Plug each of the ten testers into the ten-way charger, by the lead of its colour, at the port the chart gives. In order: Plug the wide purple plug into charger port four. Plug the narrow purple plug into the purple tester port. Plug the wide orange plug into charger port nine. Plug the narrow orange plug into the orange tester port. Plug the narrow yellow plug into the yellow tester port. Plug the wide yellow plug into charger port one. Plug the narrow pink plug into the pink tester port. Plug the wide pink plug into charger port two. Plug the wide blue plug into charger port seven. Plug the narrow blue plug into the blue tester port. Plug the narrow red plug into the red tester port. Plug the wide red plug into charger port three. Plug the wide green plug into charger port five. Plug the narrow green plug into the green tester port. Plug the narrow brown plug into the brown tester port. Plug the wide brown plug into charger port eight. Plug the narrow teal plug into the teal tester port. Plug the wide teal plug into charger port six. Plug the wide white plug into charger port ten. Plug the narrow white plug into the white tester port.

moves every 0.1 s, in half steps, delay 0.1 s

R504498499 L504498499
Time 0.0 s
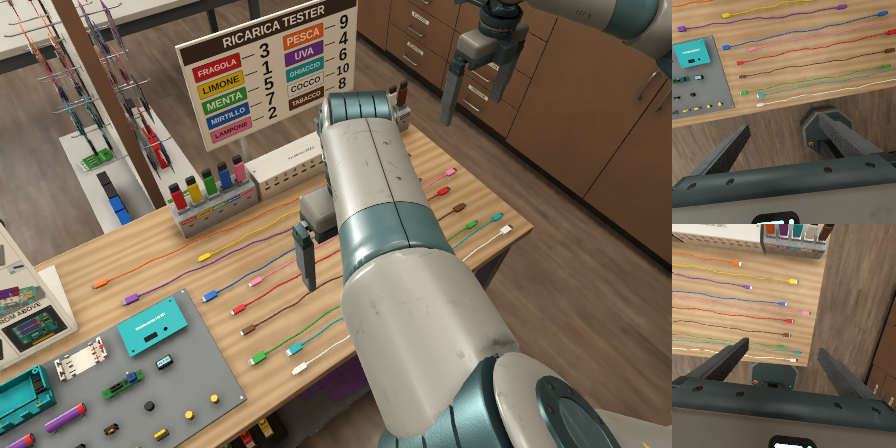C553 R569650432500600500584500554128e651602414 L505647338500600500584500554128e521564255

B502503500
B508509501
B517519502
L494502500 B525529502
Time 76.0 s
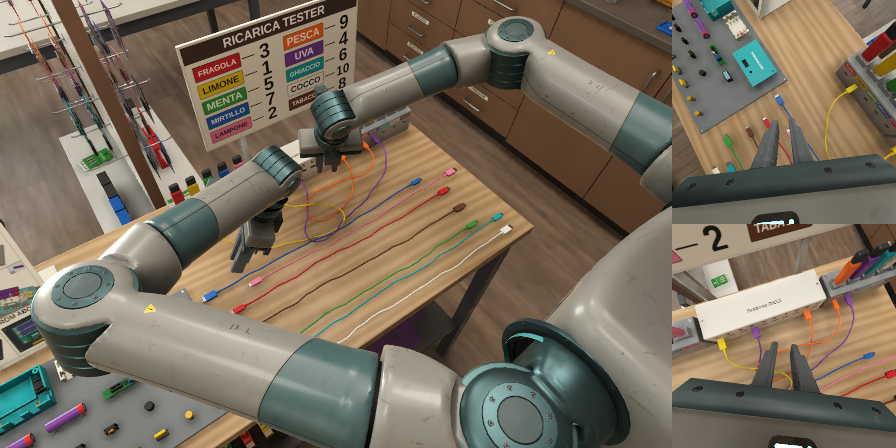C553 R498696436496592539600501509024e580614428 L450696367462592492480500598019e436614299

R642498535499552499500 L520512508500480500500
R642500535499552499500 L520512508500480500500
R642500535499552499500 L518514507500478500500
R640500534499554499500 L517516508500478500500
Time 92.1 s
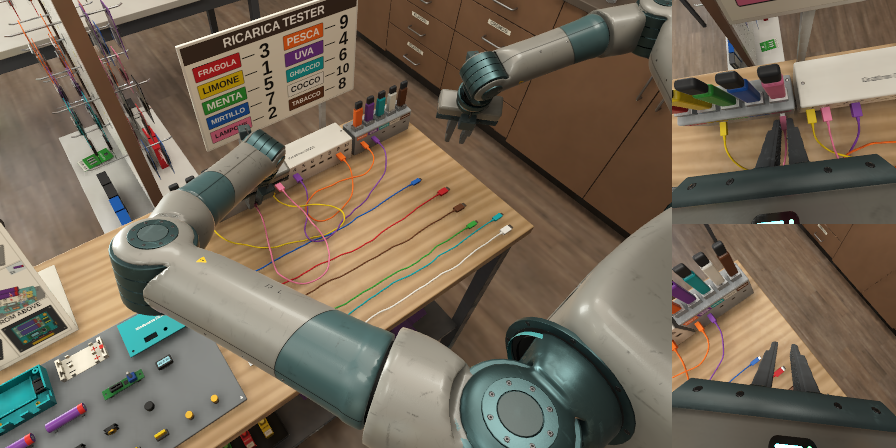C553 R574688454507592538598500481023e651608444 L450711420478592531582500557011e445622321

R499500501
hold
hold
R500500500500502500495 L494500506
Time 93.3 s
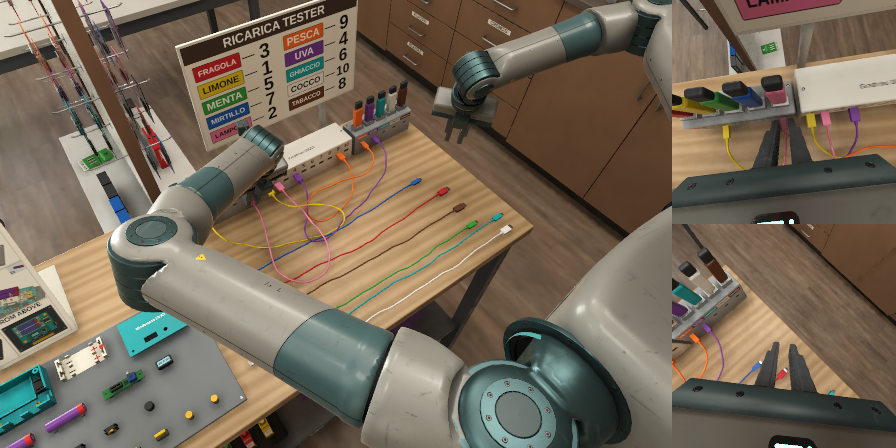C553 R574690456512592537595500468018e648607445 L450708421477592532581500558016e445620321

R503506506501522499500 L505450469500462500500
R501506504500522500500 L507458465500452500500
R501506504500522500500 L505460460500448500500
R501506504500524500500 L508466457499446499500
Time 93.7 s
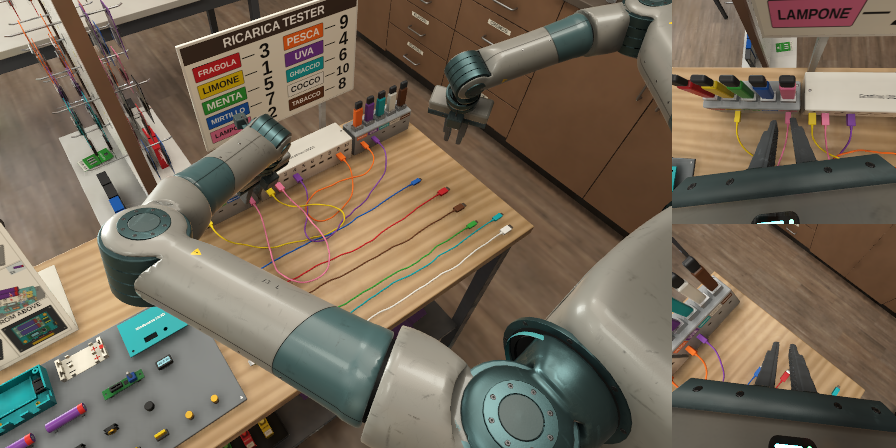C553 R574691457517592535590500457018e645608445 L450700417471592527568500573023e444616320

R503506506500522500500 L506472453499446499500
R501506504500522500500 L506480450500446500500
R501504504500522500500 L505486446500446500500
R501504504500522500500 L505492443500446500500
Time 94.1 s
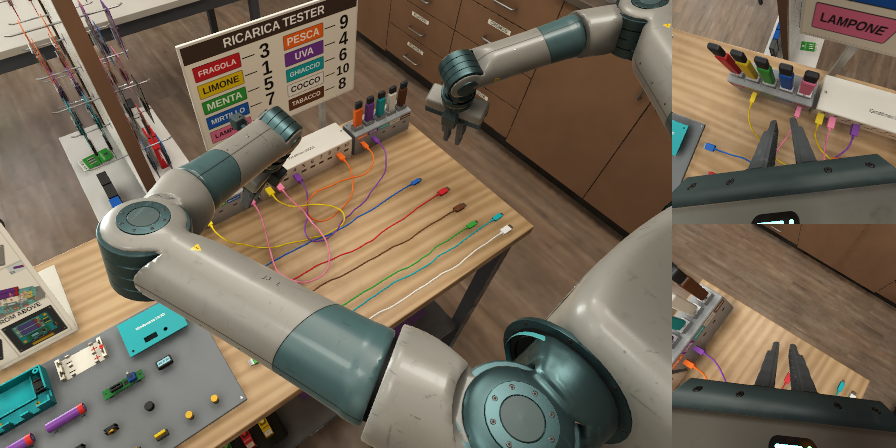C553 R574692458521592532585500447018e643609445 L451697410465592518545500589023e444613321

R500504506501522501500 L505496441500446500500
R501506504501522501500 L505498438497446500500
R501506504500522500500 L506500439497446500500
R501506504500524500500 L506498439500446500500
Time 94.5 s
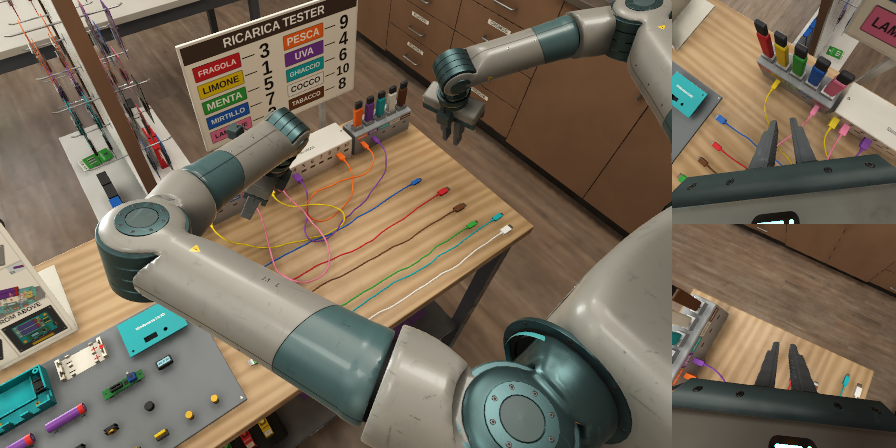C553 R574693459524592530578500437018e641610445 L452696401462592507517500598023e444613320

R500506506500524500500 L506498439500446500500
R500506506500522500500 L508498438500446500500
R501504504500522500500 L508498438500446500500e499502499
R501504504500522500500 L509498439500444500500
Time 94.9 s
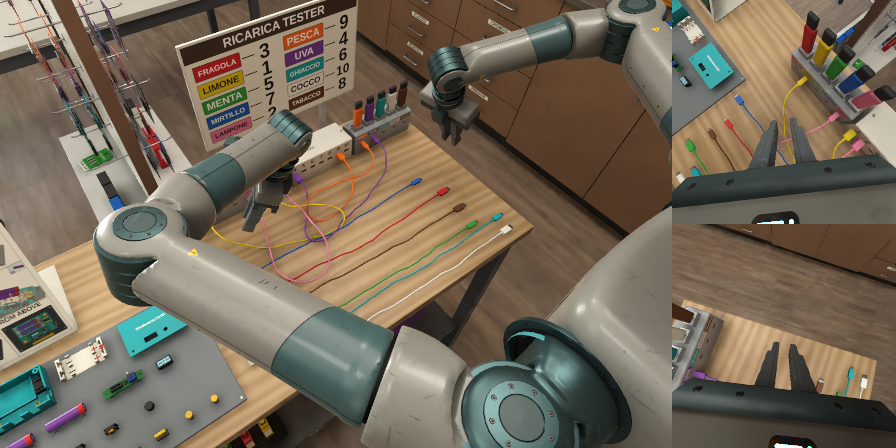C553 R574695460528592526569500428018e638612445 L452696392461592496488499599023e444614320

R501504504500520500500 L508498440500444500500
R501504504501518499500 L508498440499446499500
R501504501501514499500 L509498442499448499500
R500502500501512501500 L508500449499454499500
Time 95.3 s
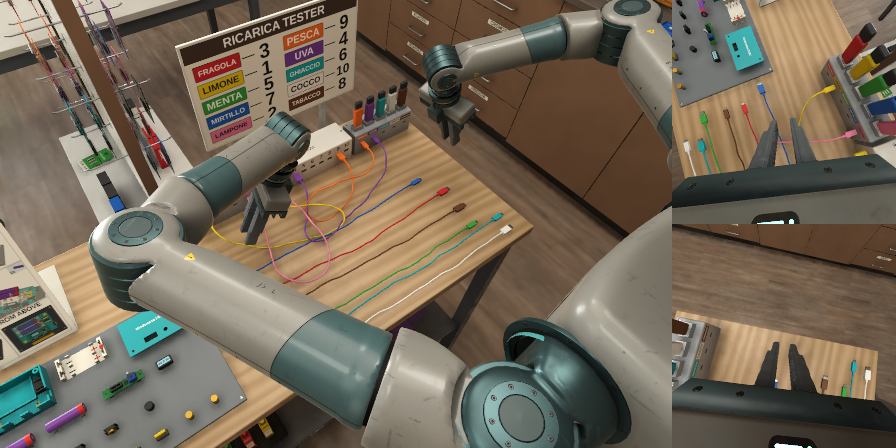C553 R574695461531592523561499421018e637613445 L454696383464592485460499592023e443614318

R501502499501510501500 L508500457500464500500
R501500499 L505498472499476501500
L504498484
hold
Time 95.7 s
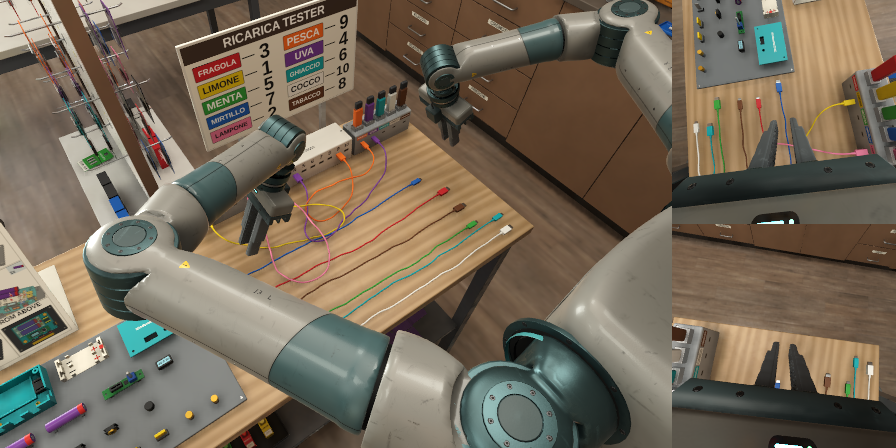C553 R574696461532592522557500418018e636613445 L454696377468592478443500582023e442615316

hold
hold
B500501500
B500510500
B500525500
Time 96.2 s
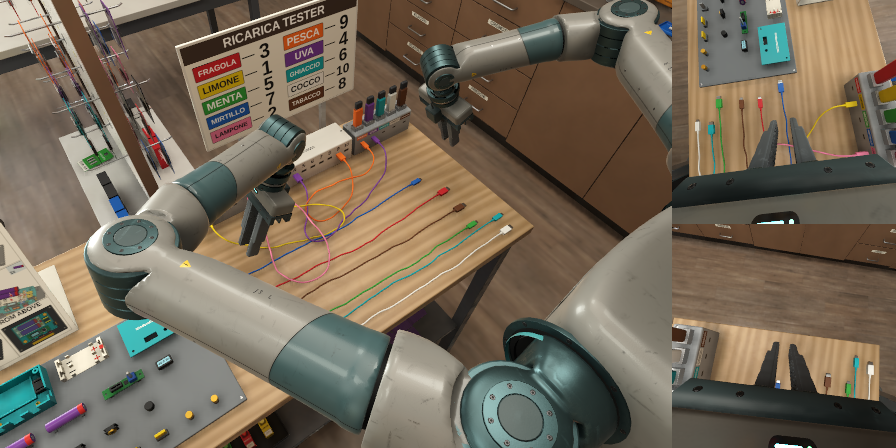C553 R574696461532592522557500418018e636614445 L454696377468592477442500582023e442616316

B500540500
B501549500
B501550501
B500543500
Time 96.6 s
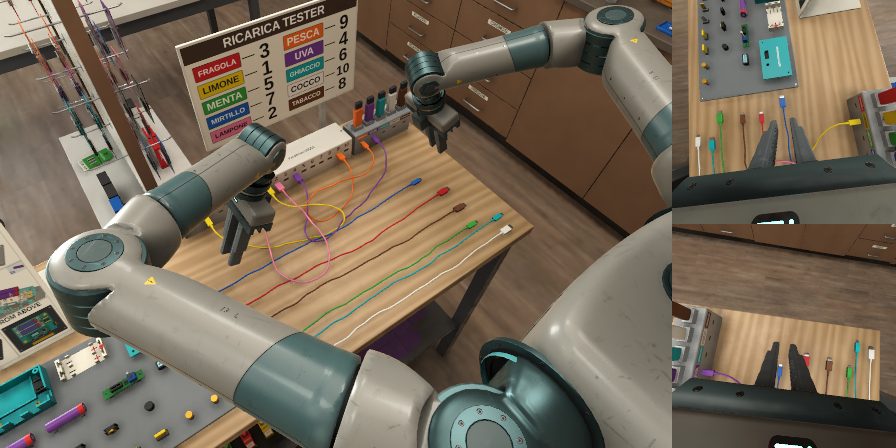C553 R563696454532592522557500418018e624613437 L443696369468592477442500582023e430616308

B500527500
hold
R516502507499500501500
hold
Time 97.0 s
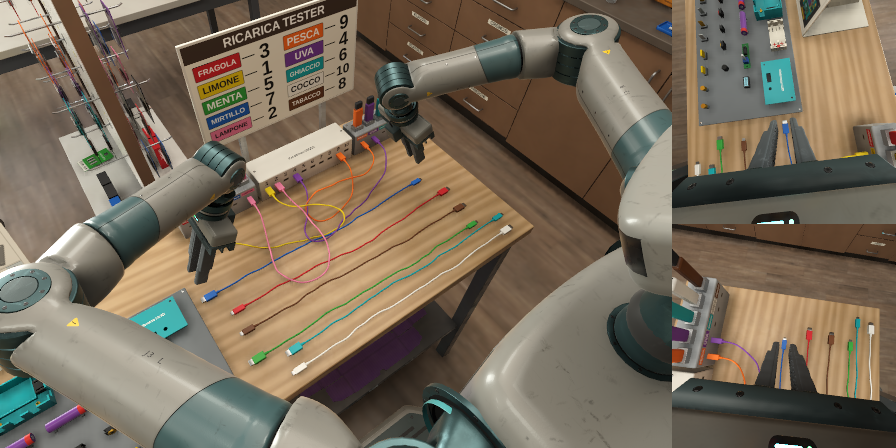C553 R551695446532592523557500418018e614614430 L431697361469592478442500582023e420616301

hold
hold
hold
hold
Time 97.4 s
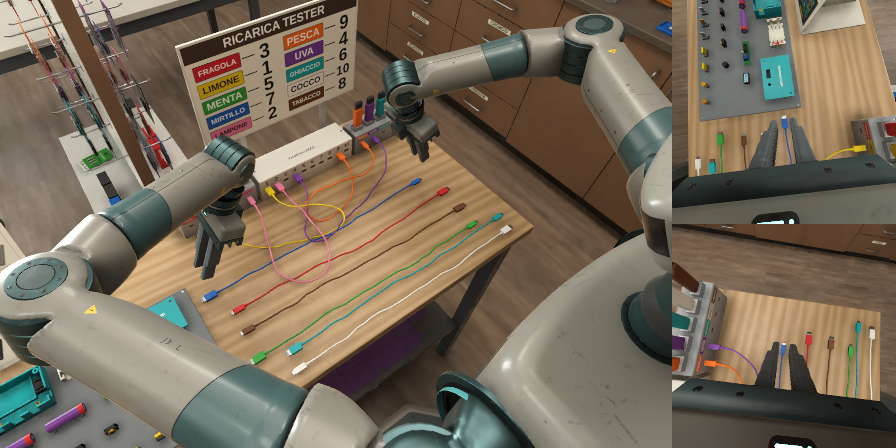C553 R553696447532592522557500418018e614613431 L433696363468592477442500582023e420616302

hold
hold
hold
hold
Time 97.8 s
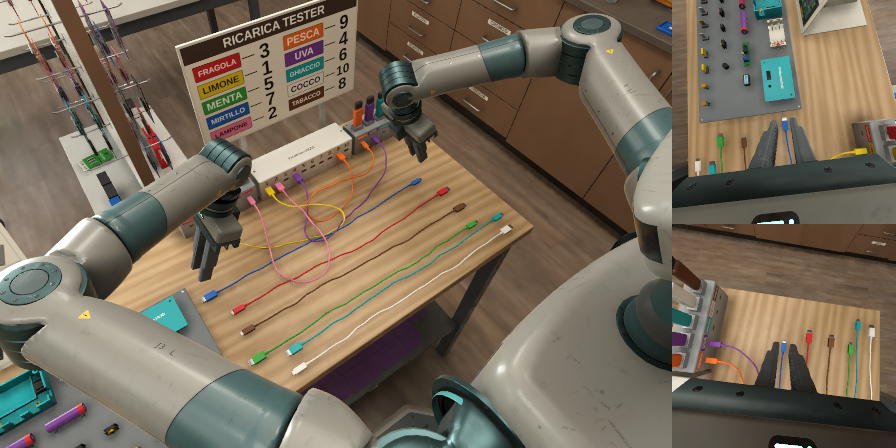C553 R552696447532592522557500418018e614613431 L433696362468592477442500582023e420616301

hold
R501522496 L501522496
R503544497 L503544497
R504562496 L506560497
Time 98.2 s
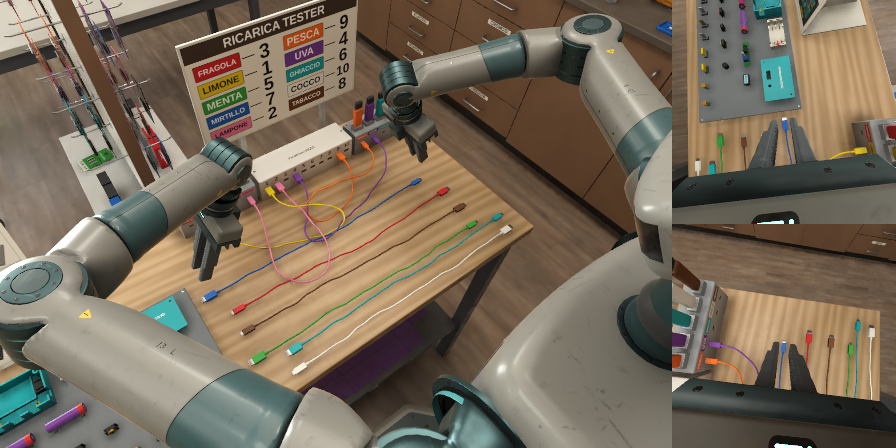C553 R552696447532592522557500418018e614614431 L433697362468592478442500582023e420616301

R503560497 L504560499
R503544497 L503544497
hold
hold
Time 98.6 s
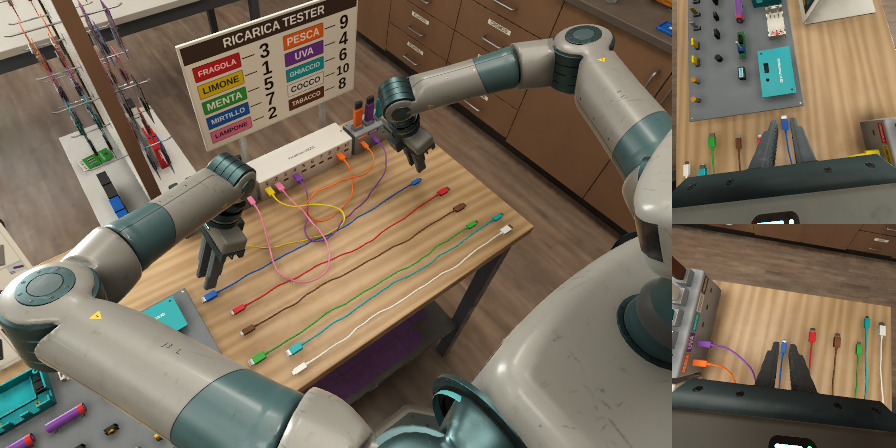C553 R553706447532592522557500418018e613619431 L433706362468592477442500582023e421621302

hold
hold
hold
R501526499 L501526501
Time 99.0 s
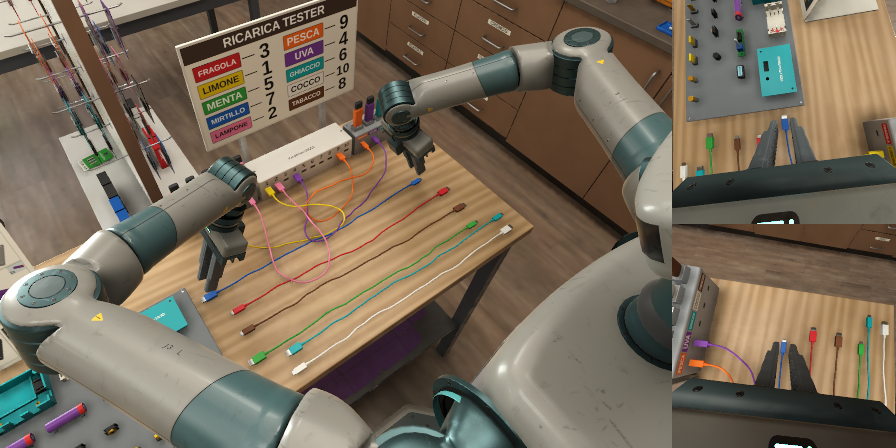C553 R553707446532592522557500418018e613619430 L433707362468592477442500582023e421622302

R504554499 L503552500501502499500
R506574497 L503572500
R506572497 L501570499
R503554497 L501552499
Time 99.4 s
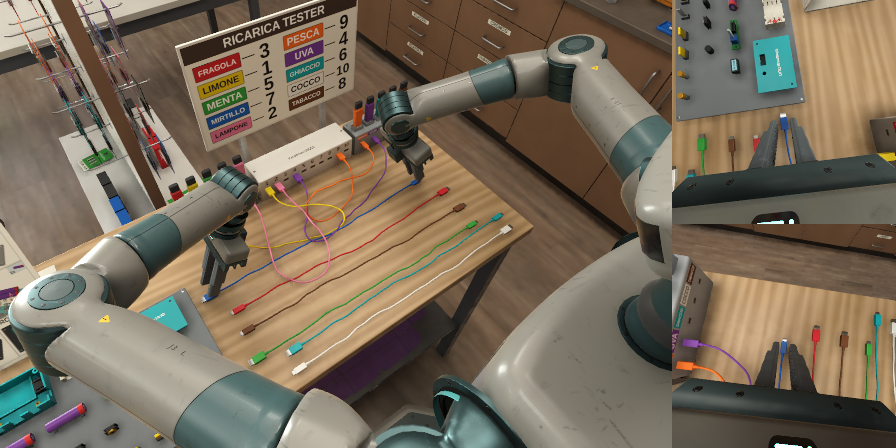C553 R553714446532592522557500418018e612623430 L433714362468592478443500582023e422625303

R501534496 L501532499
hold
hold
hold
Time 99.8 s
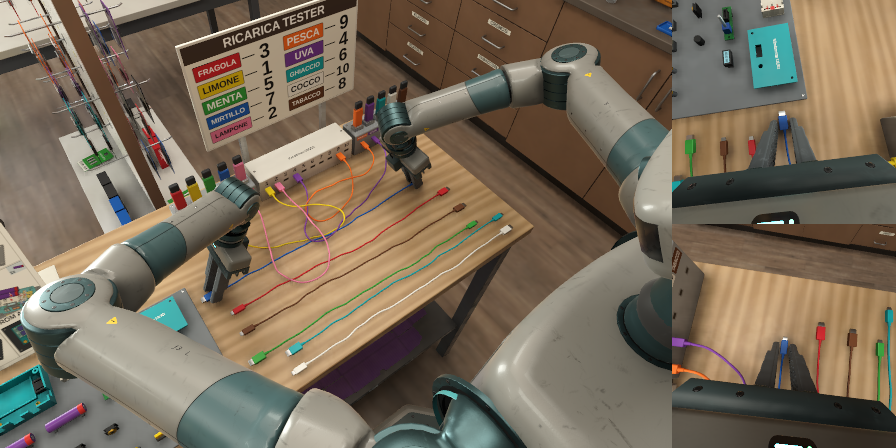C553 R553720446532592522557500418018e611627430 L433720362468592478443500582023e422629303

R501502499500498500482 L501500499500500500477
hold
hold
hold
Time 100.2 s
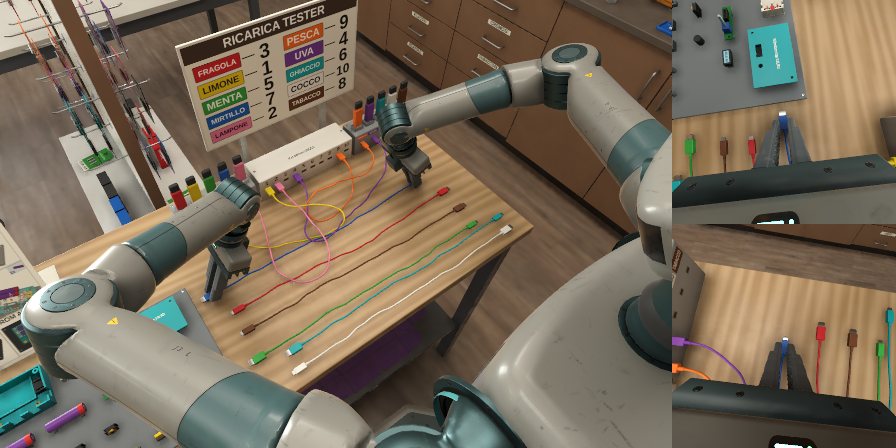C553 R553720446532592522557500418011e611627430 L433720362468592478443500582015e422629303

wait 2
R496482496500498500500 L506480503500502500500
R491464494500494500500 L513456510500506500500
R489450494501484501500 L521424521500516500500
R491448497501474501500 L527402529500528500500
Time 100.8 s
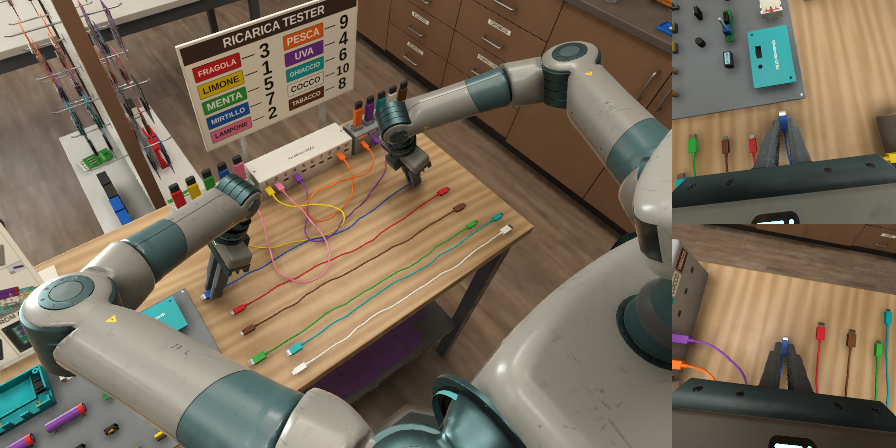C553 R553718446532592523559500419011e611626430 L434717363468592479444500583015e422628304

R496450501500464500500 L532388536500540500500
R497454506500458500500 L535382545500546500500
R496452510500454500500 L543392553499550501500
R494454509500454500500 L552410562499550501500
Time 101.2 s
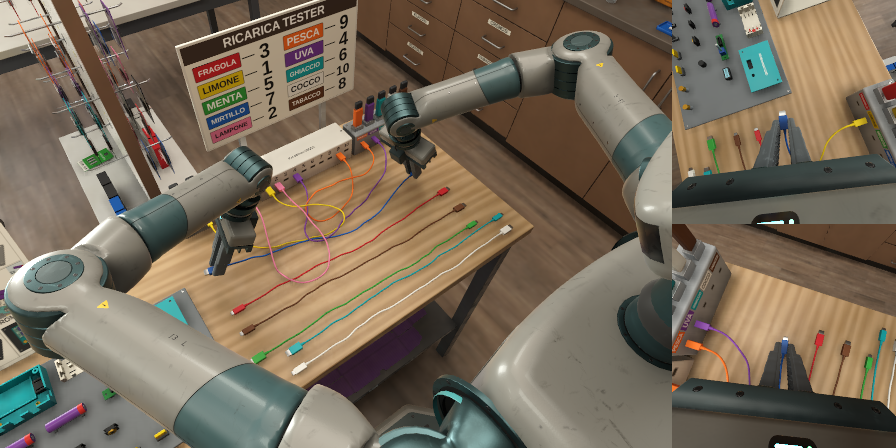C553 R551710447526592529573500431011e614621430 L439700369464592486462500593015e423619306

R494452509500452500500 L567440574500552500500e535460559
R494454509500454500500 L577464587500552500500
R494454509500452500500 L588482596500552500500
R494454509500454500500e527464498 L593494599500552500500e539498557
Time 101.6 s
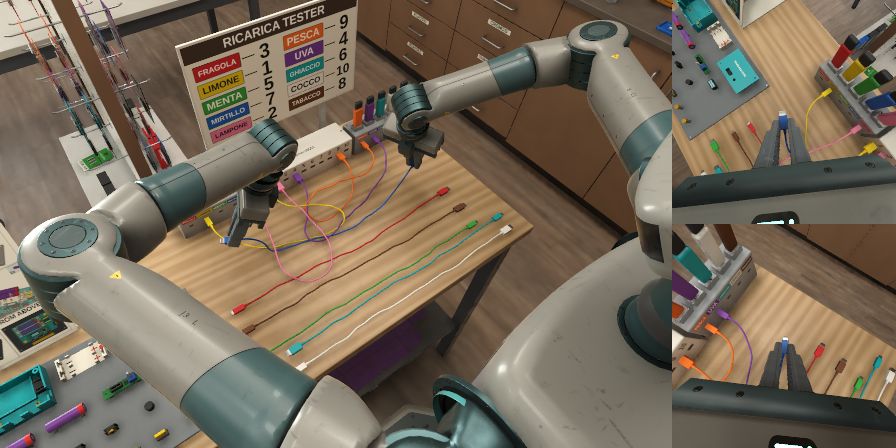C553 R550703448518592534588500452011e619616431 L449691381462592496489500599015e427612313

R496454507501454499500 L596500602501552499500e562502580
R494452506501454499500 L597502601503552500500
R493454504501452499500 L598502603501552501500
R493458507500452500500 L599502602501552501500
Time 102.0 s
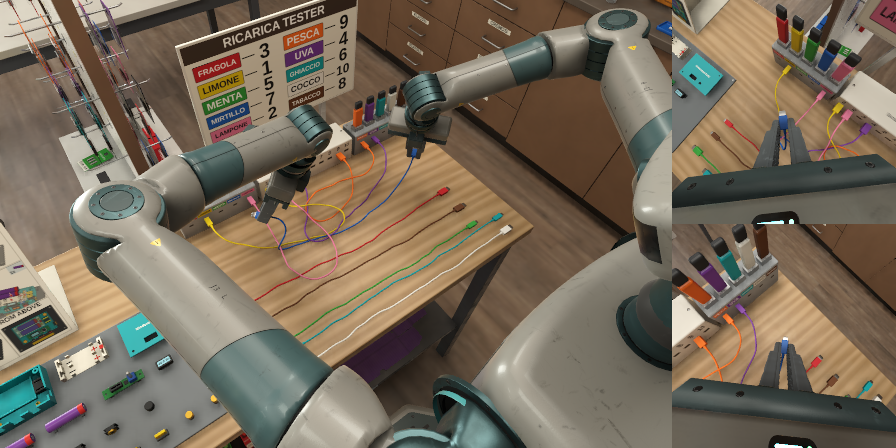C553 R550696450510592538597500475011e624611430 L463691397462592506517500599015e436611326

R492466514500452500500 L599504602501552499500
R490478521500454500500 L599504602501552499500
R486490528500454500500 L599504602501552499500
R485502536500454500500 L597504601503552500500
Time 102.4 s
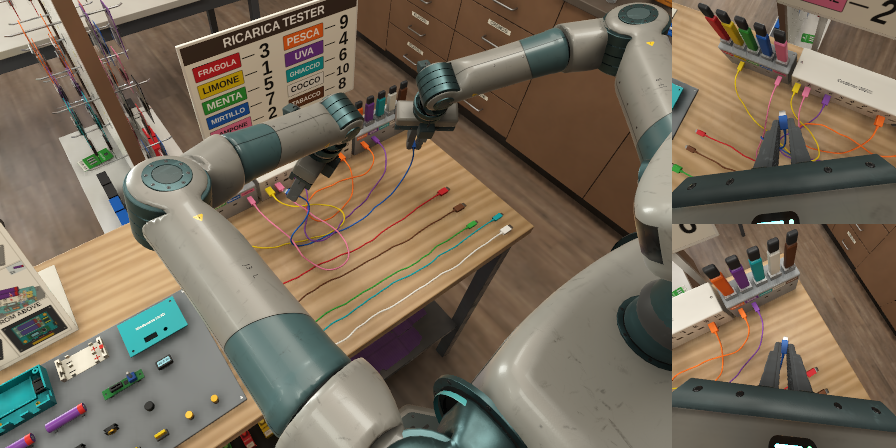C553 R548692452500592539600500500011e630608430 L479692413465592516543501590015e447612337

R484512540501452501500 L596508602503552500500
R485518541501452501500 L590518602503550500500
R485518544501452501500 L571542602501548499500
R485518544501452501500e513510498 L549568598501546499500
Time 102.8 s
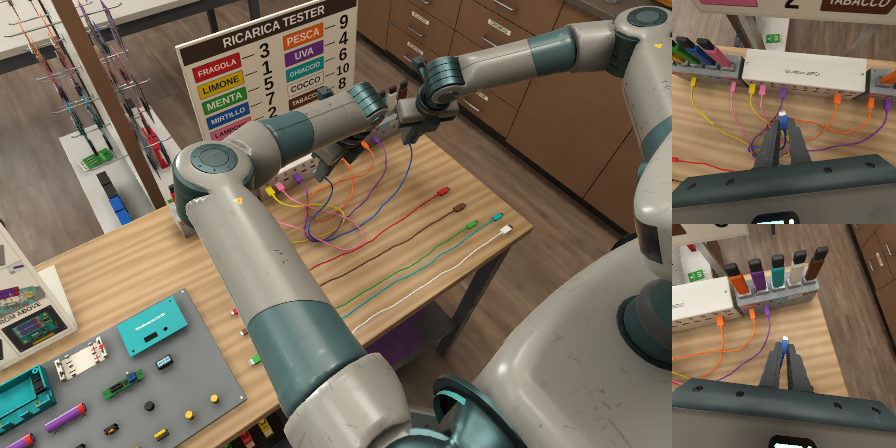C553 R546694459490592538597500525011e634609429 L493694429471592525566501576015e459614346

R484518543501454501500e510506498 L524586587503540500500
R484518540503456500500 L505590575503532500500
R488516533501462499500 L492570557503522500500
R490512524500470500500 L486544543
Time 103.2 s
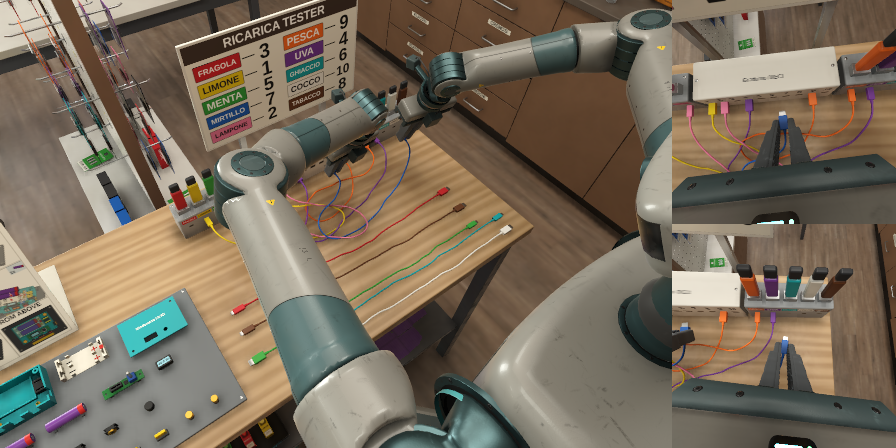C553 R544697466481592534588500548011e637610429 L498706443477593530580500560015e469622351

R495506514 L488520524503506500500
R497502506501490501500
hold
hold
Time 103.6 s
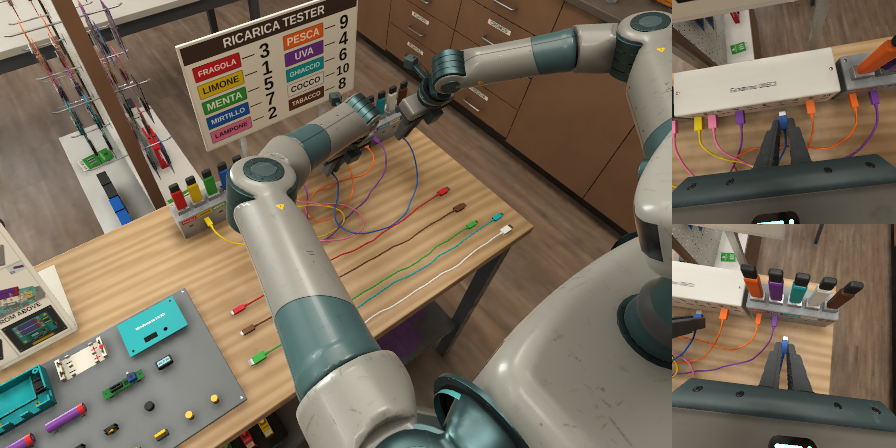C553 R543699469477592532582500557011e638611428 L497711447478592532582500557015e473627352

L497498497
hold
hold
hold
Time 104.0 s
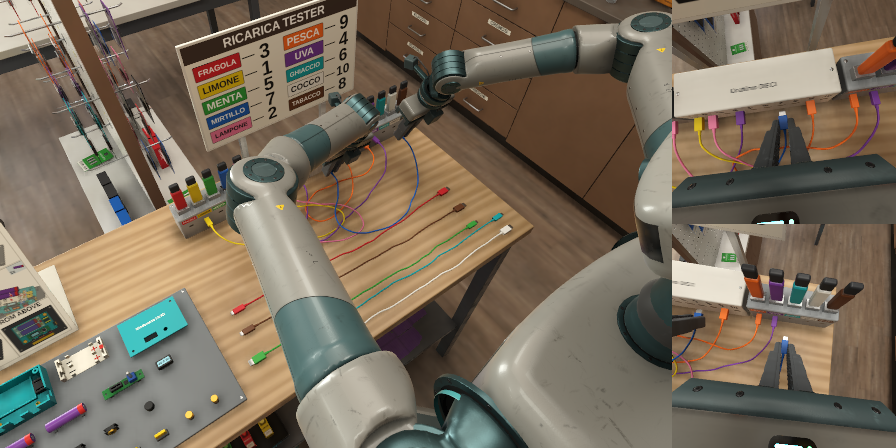C553 R543699469477592532582500558011e638611428 L496711448478592532582500557015e473627352

R499496496
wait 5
L497498500
L494500506
L492500511
L489500514
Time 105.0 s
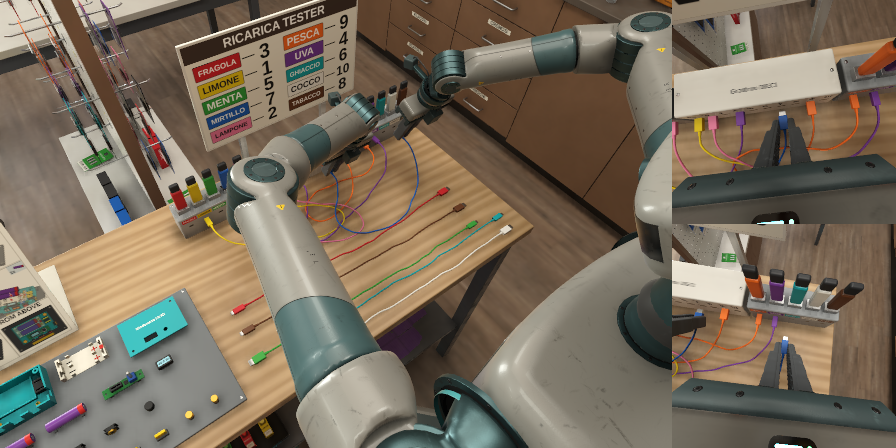C553 R543699469477592532582500558011e638611428 L496711448478592532582500557015e473627353

L486498517
L485498516
L483496517
L483498520
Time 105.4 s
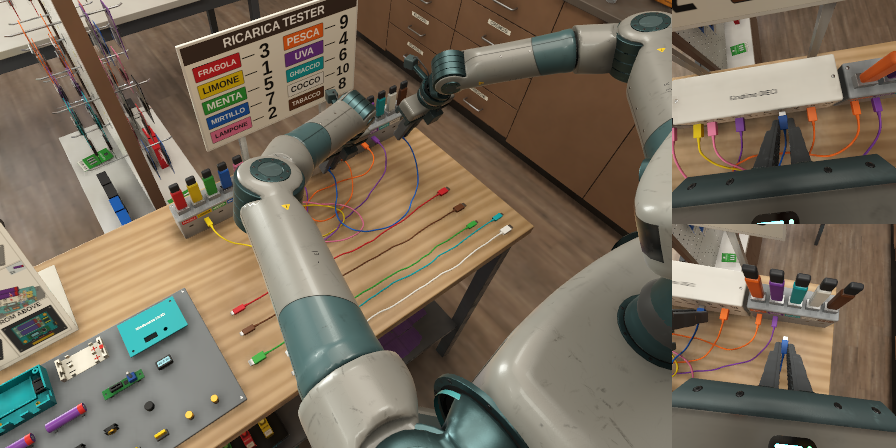C553 R543699469477592532582500558011e638611428 L495711450478593531582500557015e475628353

L485498519
R497500500499500499500
L490498510
hold
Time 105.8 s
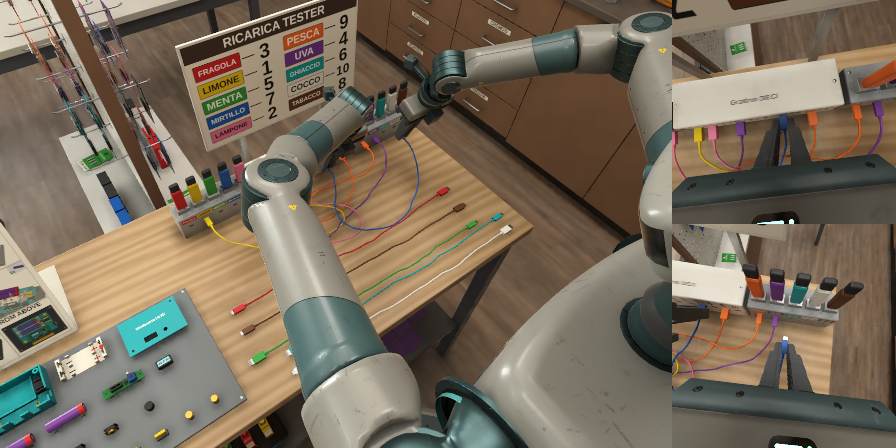C553 R543699468477592532582500558011e637611428 L494711452479593530582500557015e478628354

hold
hold
L493498504
L496498499506500503510
L496498499504500501506
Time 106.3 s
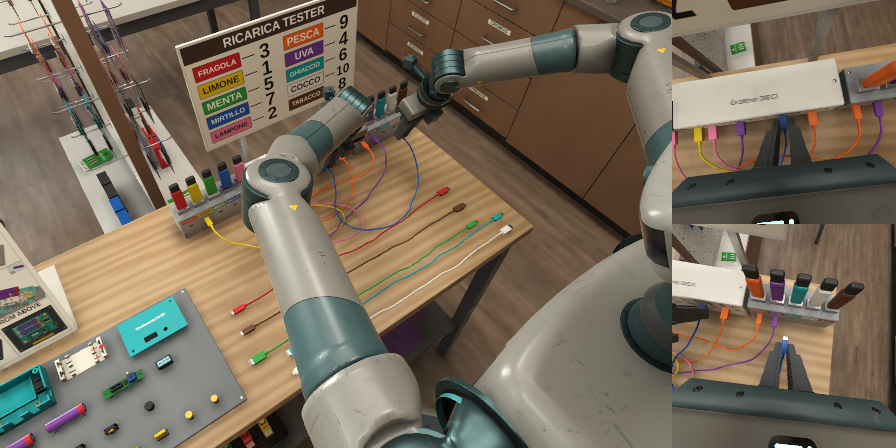C553 R543699468477592532582500558011e637611429 L494711452479593530582500557015e478628354

hold
hold
L503492494
L503488494
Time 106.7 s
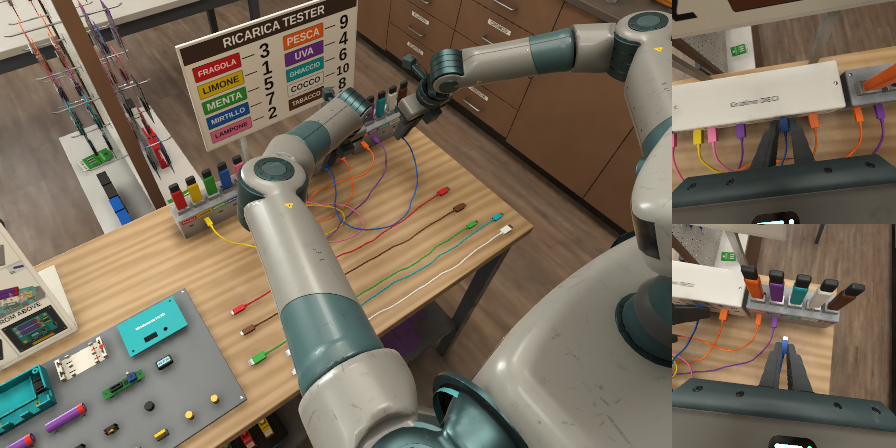C553 R542699469478592532582500558011e637611429 L493711453478592531582500558021e476628354

L500480494
L500460489501498501500
L498436476501492501500
L491412455500480500500
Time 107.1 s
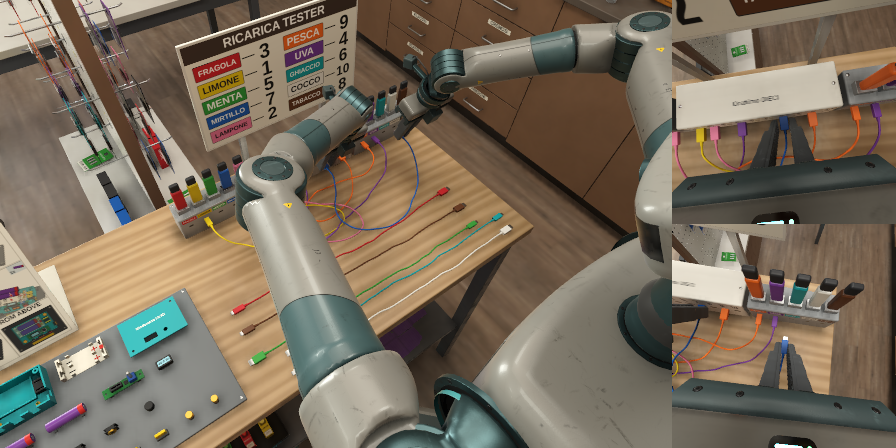C553 R543699469477592532582500558011e637611429 L493709452478592532582500558021e475627354

L478400428500468500500
L461412403500458500500
R497494494 L445434382500454500500
R483480480 L432460369499452499500
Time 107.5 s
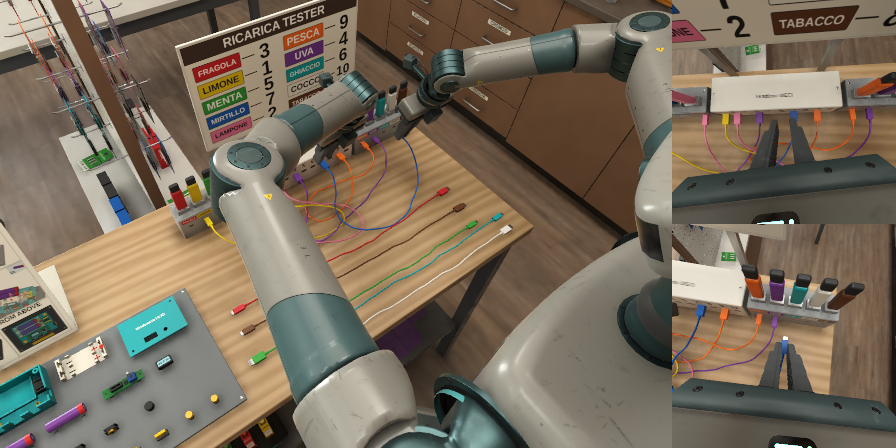C553 R543699469477592532582500558011e637611429 L491695444474592529573500568021e467617350

R463462461 L426478364499452499500
R434450439 L423488361497452500500
R411450422 L422494360497454500500
R391464411 L420494358497454500500
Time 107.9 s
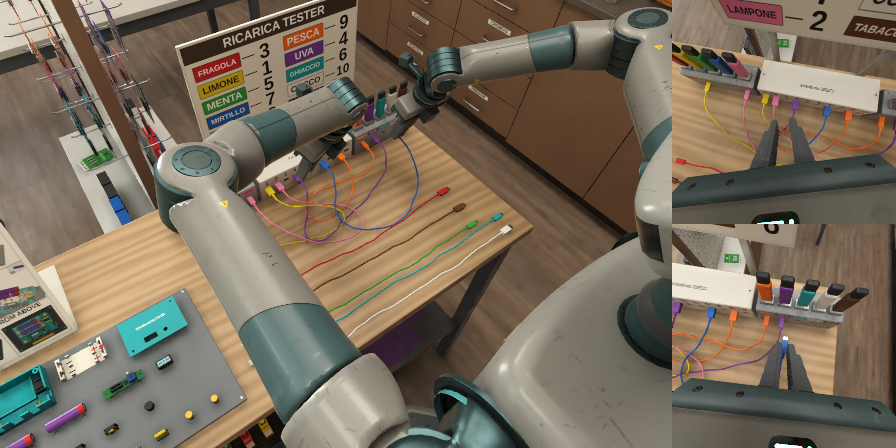C553 R538695465477592532582500557011e634609429 L480690424468592522554499584021e453611341

R380478408e381486507 L420496358499454499500
R374492408 L422496360499454499500
R373498407 L423496358497454500500
R372502408 L423496358497454500500
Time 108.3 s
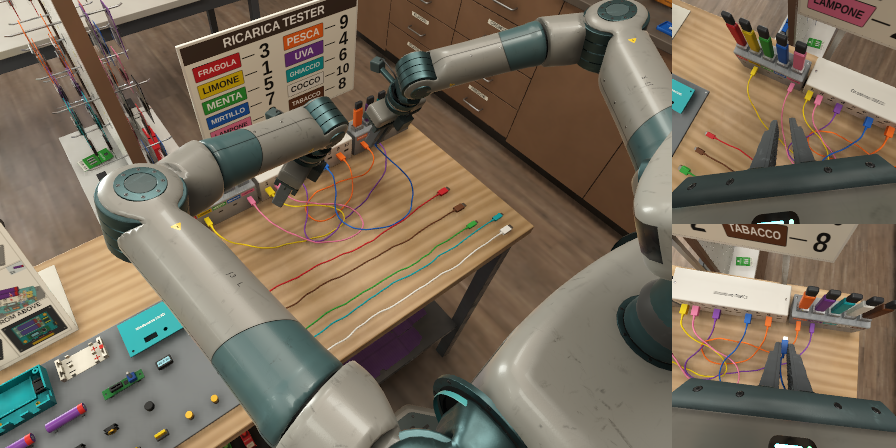C553 R521691452478592532582500557011e618606430 L468690404464592514533499594021e440610330

R373502407 L423496358497454500500
R372502408 L423496358497454500500
R372502408 L423496358497454500500
R373502407 L426496358499454501500
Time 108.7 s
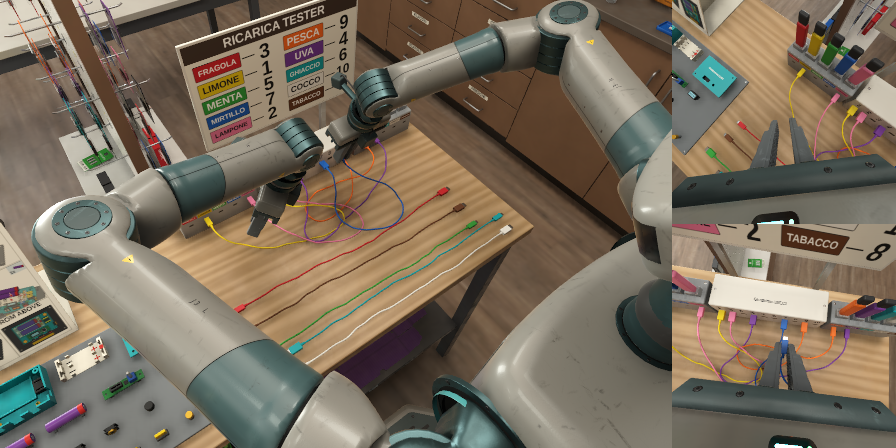C553 R501691438478592532582500557011e597607429 L456689383462592505510499600021e429609316

R373502407 L427496359499454501500
R374502408 L429496361499454501500
R373502410e363512440 L430496368499456499500
R374506411e368516432 L439496385499462499500
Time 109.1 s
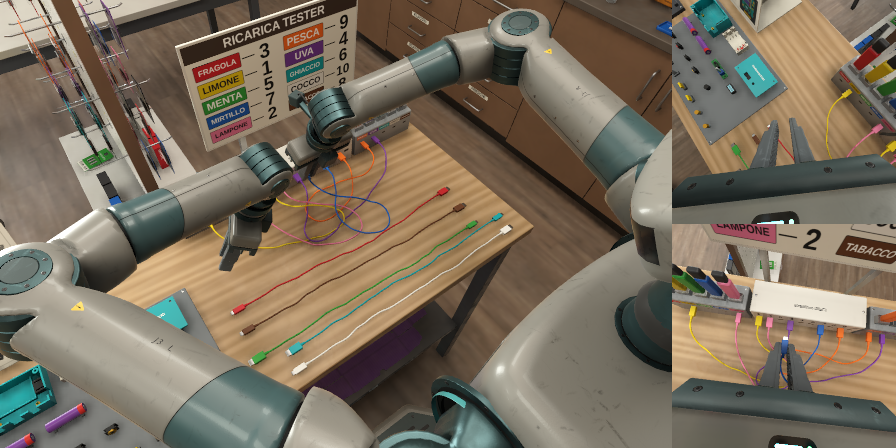C553 R481692425478592532582500557011e576609423 L444689362461592495486499599021e419609299

R374512414e372520425 L454496407499468499500
R380536431 L474498441
R388562452 L488496469
R406584479 L498496490499496501500
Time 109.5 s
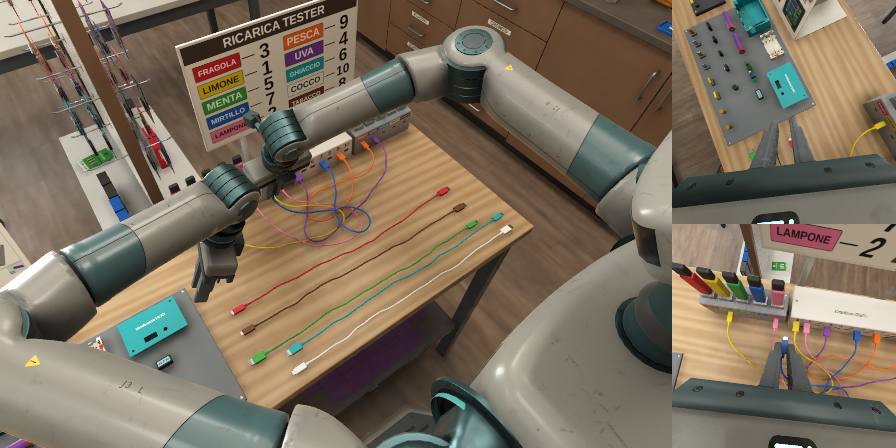C553 R461694412478592532582499557011e556611412 L436689346464592488468499595021e414610285

R426594501
R448576516
R465552522
R480524517 L503498497
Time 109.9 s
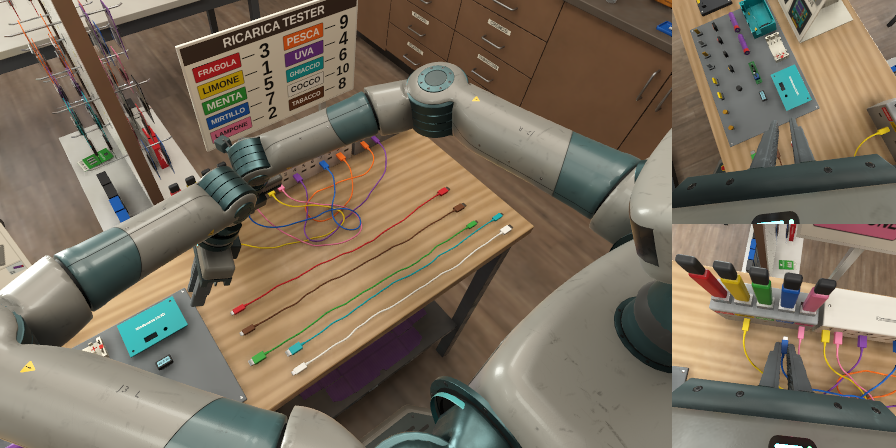C553 R447707410479592531582499557011e543622402 L435689345464592487466500594021e414610284

hold
hold
hold
hold
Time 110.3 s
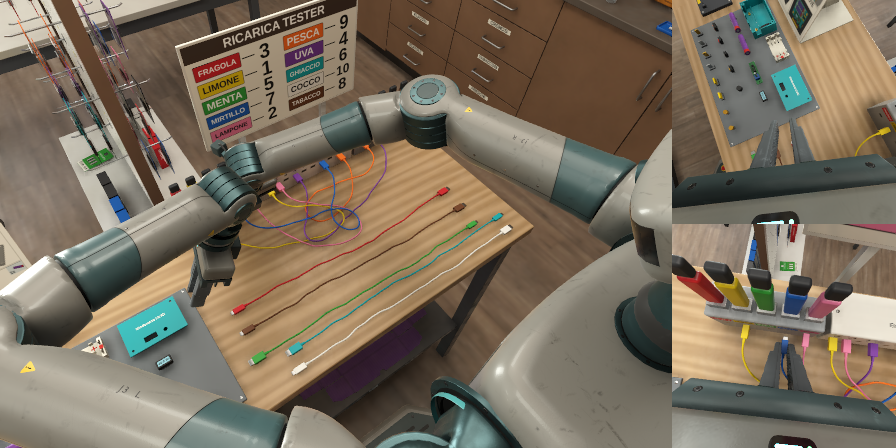C553 R445711412478592532582500558011e541625400 L435689344463592487466500594021e414610284

hold
hold
R506498500
R507498501 L504498501
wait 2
R504498501
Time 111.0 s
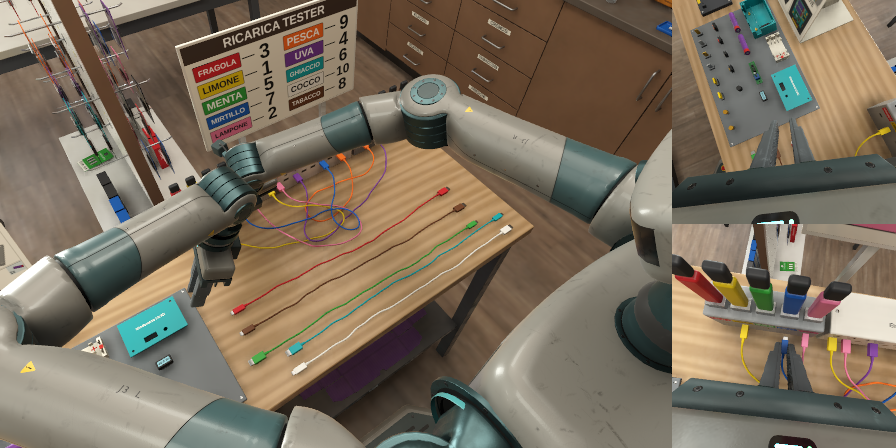C553 R445711412478592532582500558011e542625400 L435689345463592487466500594021e414610284

hold
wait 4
R499498501
R496498504
R492498509
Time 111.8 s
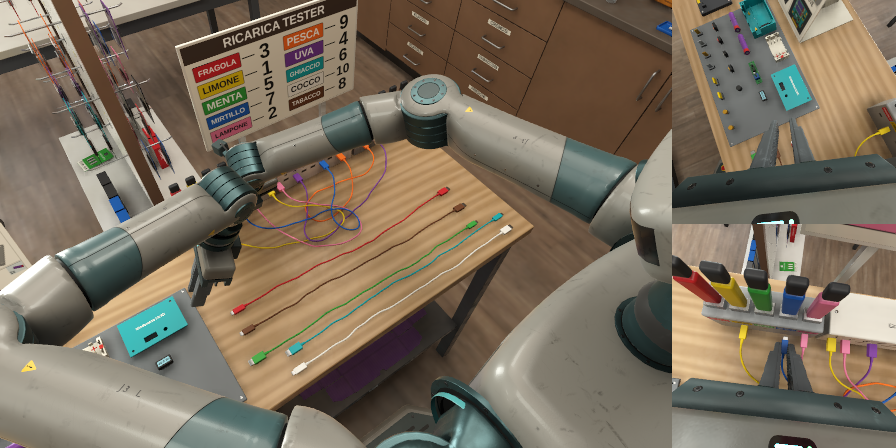C553 R445711413478592532582500558011e542625400 L435689345463592487466500594021e414610284

R490498513
R490496516
R490496516
R490496519501500501500
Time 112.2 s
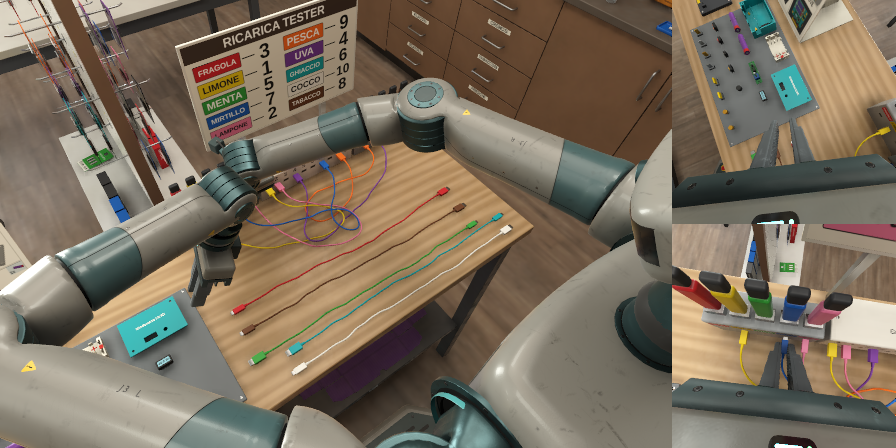C553 R443711414478592532582500558011e540625399 L435689345463592487466500594021e414610284

R489496520
hold
R490498519
hold
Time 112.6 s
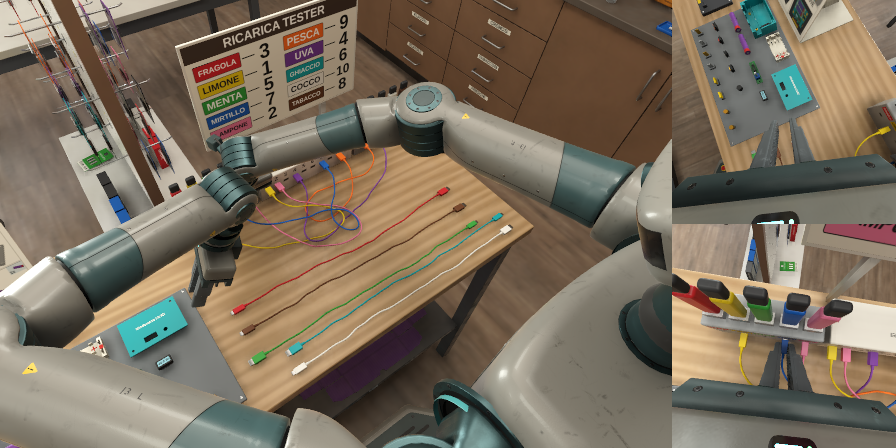C553 R442711416479593531582500558011e539626397 L435689344463592487466500594021e414610284

hold
hold
hold
R499498507
R501498504503500503510
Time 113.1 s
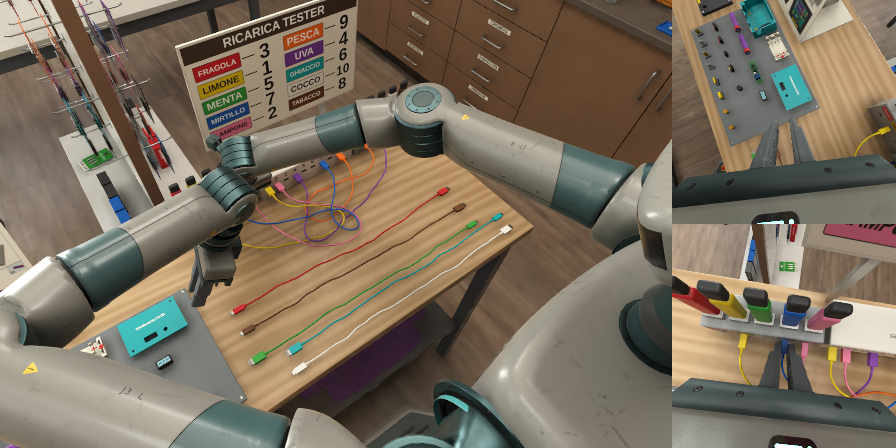C553 R442711416479593531582499558011e539626397 L435689345463592487467500594021e414610284

R503498503503500503505
hold
hold
hold
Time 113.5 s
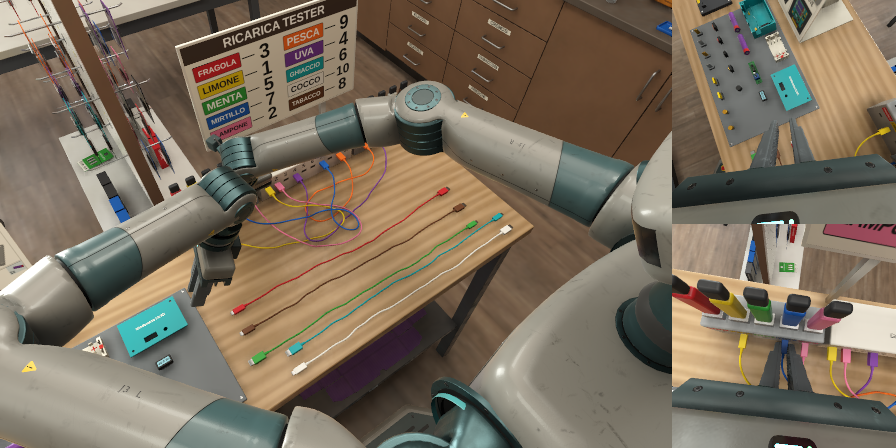C553 R442711416478592532582499558011e539626397 L435689345464592487466500594021e414610284

hold
R503496500
R504490499 L507498501500498500500
R506478497 L510502501
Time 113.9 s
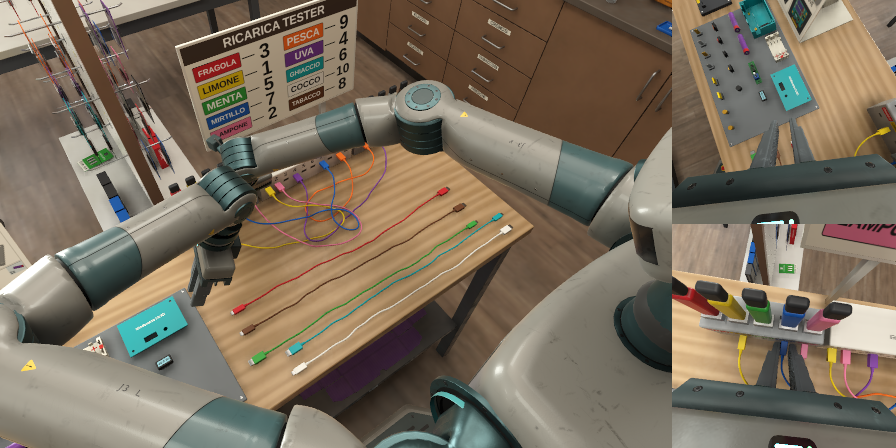C553 R442711416478592532582500558016e539626398 L435689345464592487466500594021e414610284

R514458494499504501500 L513504504500496500500
R528438494499510501507 L513508507500496500500
R558426498500522500500 L514508508500494500500
R588426502500534500500 L519510510500494500500
